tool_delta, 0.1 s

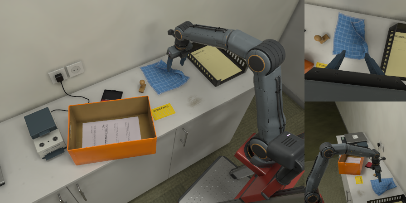R 140 1039 1040, -8 99 14, 86 -1 51, 79. Camera 1174, 1 80 60, 100 -1 0

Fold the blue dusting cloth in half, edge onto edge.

R533493518501499487469
